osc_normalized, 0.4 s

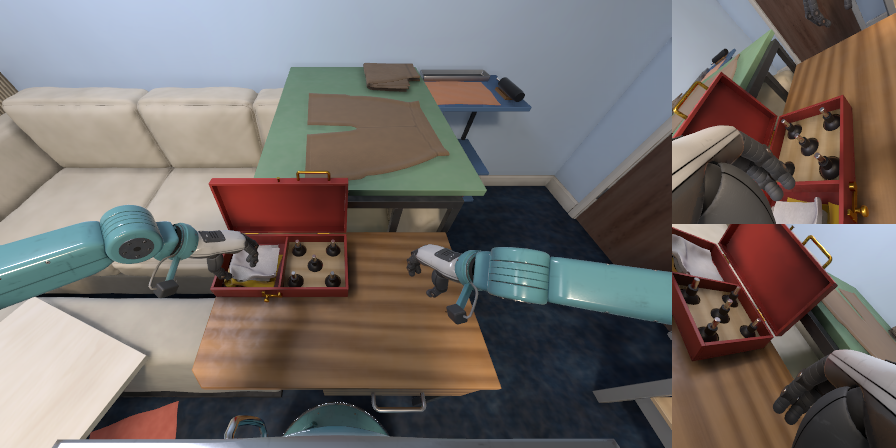R 403 -191 852, 1 0 -100, 91 42 1, 40, tips 15 19 124, 21 74 125, 4 74 125. L 431 216 862, 0 0 -100, -64 77 0, 40, tips 15 -19 124, 22 -74 125, 4 -74 126. Base. Head 0 50. Camera 148 0 1351, 64 0 -76, 0 -100 0

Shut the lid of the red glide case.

[-0.005, -0.011, 0.001, 0.001, 0.001, -0.005, 0.16, 0.000, 0.000, 0.000, 0.000, 0.000, 0.000, 0.000, 0.000, 0.000, 0.000, 0.000, 0.000, 0.000, 0.000, 0.000, 0.16, 0.000, 0.000, 0.000, 0.000, 0.000, 0.000, 0.000, 0.000, 0.000, 0.000, 0.000, 0.000, 0.000, 0.000]
